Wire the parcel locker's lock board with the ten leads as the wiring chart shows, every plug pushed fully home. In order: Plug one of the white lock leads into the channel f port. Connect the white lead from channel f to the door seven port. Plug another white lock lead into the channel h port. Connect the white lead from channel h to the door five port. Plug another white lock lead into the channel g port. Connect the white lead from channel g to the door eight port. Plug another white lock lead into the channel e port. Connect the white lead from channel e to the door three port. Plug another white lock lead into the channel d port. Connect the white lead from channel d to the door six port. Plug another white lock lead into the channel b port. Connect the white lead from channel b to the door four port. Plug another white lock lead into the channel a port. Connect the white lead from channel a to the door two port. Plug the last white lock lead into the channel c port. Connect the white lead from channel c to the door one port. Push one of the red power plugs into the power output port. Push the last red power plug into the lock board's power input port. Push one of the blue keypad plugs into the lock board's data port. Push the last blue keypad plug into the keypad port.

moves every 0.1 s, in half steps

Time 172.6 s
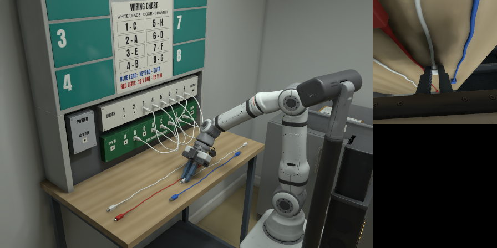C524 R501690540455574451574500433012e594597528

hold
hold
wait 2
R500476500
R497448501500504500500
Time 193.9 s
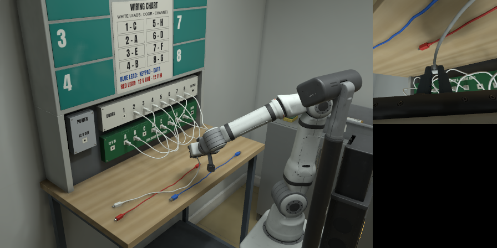C524 R513672559477568570405500468011e612597524

R441466469500460500500
R436472495500460500500
R432480519500462500500
R424488544500462500500
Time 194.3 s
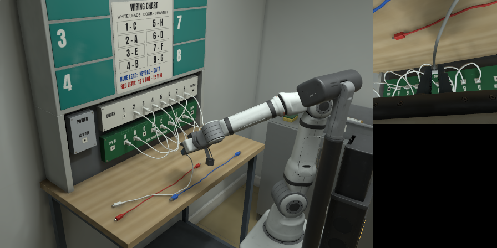C524 R499665555457568559419500441011e612597524

R417494558500464500500
R413496570499470502500
R413500576499480502500
R412500578502488501500
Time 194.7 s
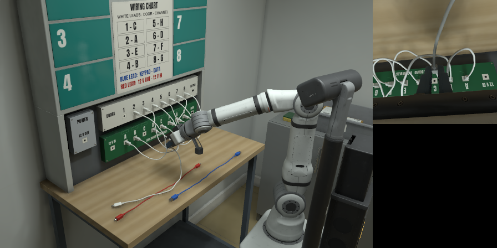C524 R484664565446568549433500426011e600596524

R415502577
R426500570
R443500563
R465500554499500502500
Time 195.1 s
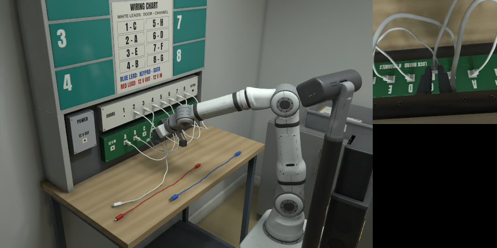C524 R467664580444568547435501424011e584598529

R485500545
R497500528
hold
hold
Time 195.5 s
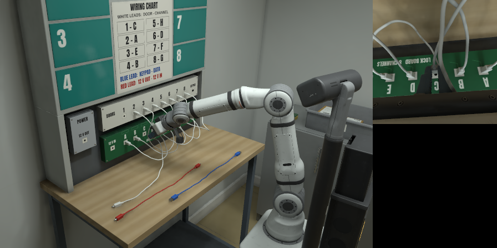C524 R464664587444568547436500423011e581599531

hold
R490498509
R480498521502500501500
R477500524
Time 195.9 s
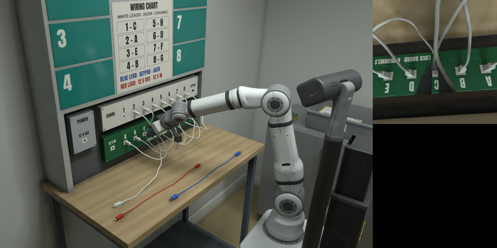C524 R461664590444568548435500424011e579599532

R482500517
R485498512
R483500518
R483502520
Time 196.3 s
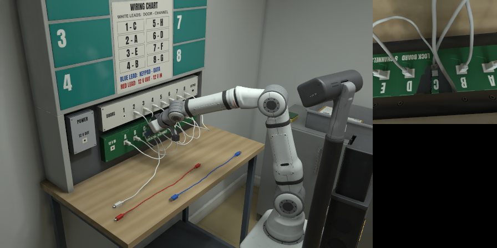C524 R459664591444568547436500423011e576600533

R480502521
R484502516
hold
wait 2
R490500509
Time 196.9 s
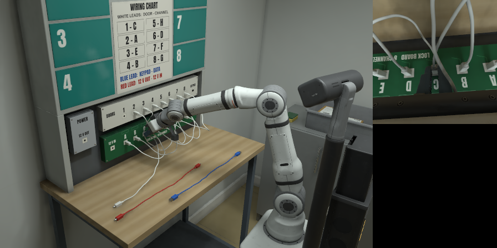C524 R459664591445569547436500423011e575601534

R496500505503500503511
R497500503
hold
hold
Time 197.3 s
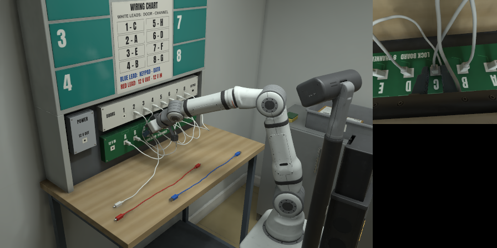C524 R458664592444568547436500423022e575600533

R503496499
R511480491
R521458482
R533430471
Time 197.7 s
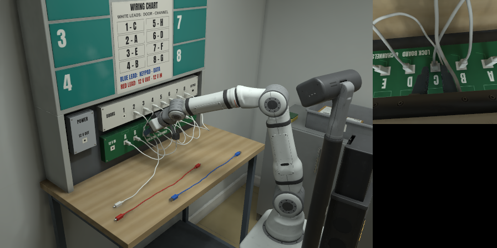C524 R460660590444567548436500423022e578600532

R540412463
R545402460
R548400459
R545400460
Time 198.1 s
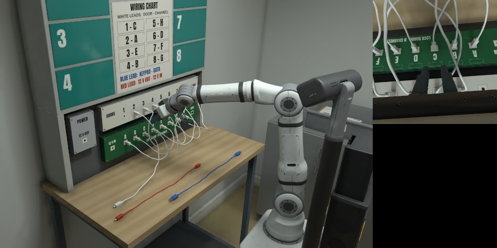C524 R468644584443567548436500423022e590597527

R543398462499500497500
R539398465
R537396466499498497500
R534394467
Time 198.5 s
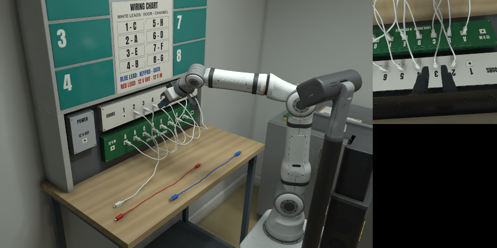C524 R478621575444568547436501423022e599596524

R529392470498496499500
R517390474498496499500
R506390481498494499500
R482402492499488497500
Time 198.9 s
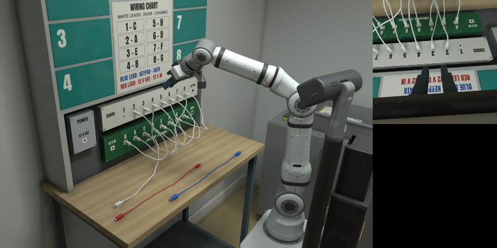C524 R482599570443569544439500421022e597596525

R455420502499482497500
R420458511499476497500
R399496512501470498500
R394530500500464500500
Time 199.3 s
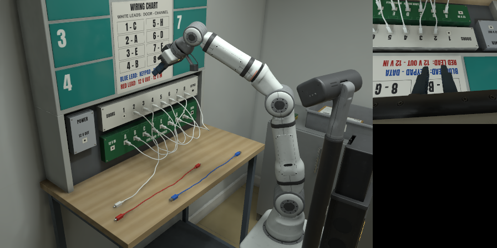C524 R469589570438571534452501412022e579599530

R405546480500462500500
R426552458498460499500
R437556443499460497500
R449558432498460499500
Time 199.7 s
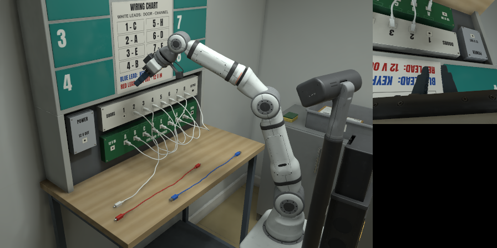C524 R454597565432571518474500403022e570602532

R456560426500460500500
R462558419501460498500
R468560415501458498500
R471562412499458497500
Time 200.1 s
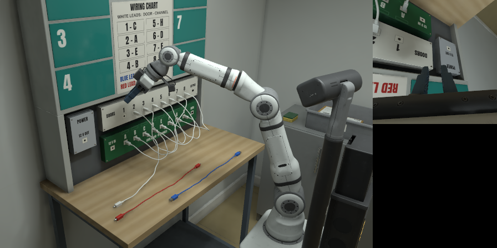C524 R444610547431572497506501400022e569602531

R475560411499460497500
R477562418499460497500
R479570425501460498500
R486580436501460498500
